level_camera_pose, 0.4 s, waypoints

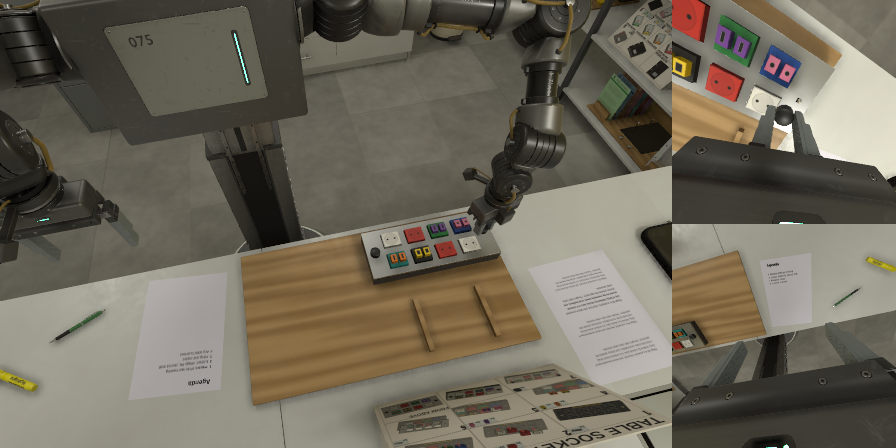R -402 506 303, 0 100 0, -98 0 -20, 110. L 333 835 525, 0 100 0, 89 0 46, 25. Base. Camera 935, -4 84 55, 100 4 0
R400627326500600500402500480110 L583709381500600500589500546025 B500500500

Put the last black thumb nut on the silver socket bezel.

L587711386500600500553500585015 B500500501
